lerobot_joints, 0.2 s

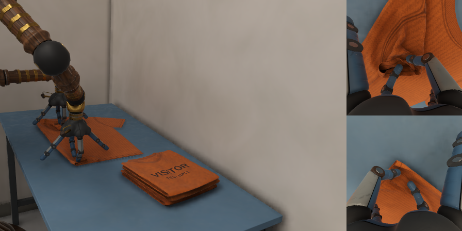R joints 60 56 -133 101 43 -64 -24, 457 -223 825, 0 0 -100, 0 100 0, 34, tips 0 -27 179, 146 0 158, 0 27 179, -145 0 158. L joints 32 -3 -31 95 -2 -92 -91, 517 238 832, 0 0 -100, -2 100 0, 21, tips 0 21 179, 144 0 160, 0 -20 179, -145 0 158. Torso joints 614. Base. Camera 21 -1631 1489, 53 79 -30, 84 -54 7
{"right_j1.pos": 60.1, "right_j2.pos": 56.3, "right_j3.pos": -132.6, "right_j4.pos": 101.1, "right_j5.pos": 43.2, "right_j6.pos": -63.7, "right_j7.pos": -23.8, "right_grip.pos": 18, "right_thumb_x.pos": 0.0, "right_thumb_y.pos": -27.4, "right_thumb_z.pos": 179.2, "right_index_x.pos": 145.5, "right_index_y.pos": 0.0, "right_index_z.pos": 158.1, "right_middle_x.pos": -0.3, "right_middle_y.pos": 26.6, "right_middle_z.pos": 178.6, "right_ring_x.pos": -145.4, "right_ring_y.pos": 0.0, "right_ring_z.pos": 158.2, "left_j1.pos": 32.5, "left_j2.pos": -3.3, "left_j3.pos": -31.0, "left_j4.pos": 94.8, "left_j5.pos": -1.8, "left_j6.pos": -91.8, "left_j7.pos": -90.7, "left_grip.pos": 11, "left_thumb_x.pos": 0.0, "left_thumb_y.pos": 20.8, "left_thumb_z.pos": 178.8, "left_index_x.pos": 143.6, "left_index_y.pos": 0.0, "left_index_z.pos": 159.7, "left_middle_x.pos": 0.2, "left_middle_y.pos": -20.1, "left_middle_z.pos": 178.8, "left_ring_x.pos": -145.5, "left_ring_y.pos": 0.0, "left_ring_z.pos": 157.5, "t1.pos": 614.2, "forward.pos": 0.0, "left.pos": 0.0, "turn_left.pos": 0.0}

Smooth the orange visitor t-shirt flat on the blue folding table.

{"right_j1.pos": 60.1, "right_j2.pos": 56.2, "right_j3.pos": -132.6, "right_j4.pos": 100.8, "right_j5.pos": 43.1, "right_j6.pos": -63.6, "right_j7.pos": -23.8, "right_grip.pos": 18, "right_thumb_x.pos": 0.0, "right_thumb_y.pos": -27.5, "right_thumb_z.pos": 179.2, "right_index_x.pos": 146.4, "right_index_y.pos": 0.0, "right_index_z.pos": 157.5, "right_middle_x.pos": -0.3, "right_middle_y.pos": 26.9, "right_middle_z.pos": 178.8, "right_ring_x.pos": -146.4, "right_ring_y.pos": 0.0, "right_ring_z.pos": 157.5, "left_j1.pos": 32.5, "left_j2.pos": -3.3, "left_j3.pos": -30.9, "left_j4.pos": 94.6, "left_j5.pos": -1.7, "left_j6.pos": -91.6, "left_j7.pos": -90.7, "left_grip.pos": 11, "left_thumb_x.pos": 0.0, "left_thumb_y.pos": 20.9, "left_thumb_z.pos": 178.8, "left_index_x.pos": 146.9, "left_index_y.pos": 0.0, "left_index_z.pos": 156.5, "left_middle_x.pos": 0.2, "left_middle_y.pos": -20.5, "left_middle_z.pos": 179.0, "left_ring_x.pos": -145.5, "left_ring_y.pos": 0.0, "left_ring_z.pos": 157.5, "t1.pos": 614.1, "forward.pos": 0.0, "left.pos": -0.1, "turn_left.pos": 0.0}
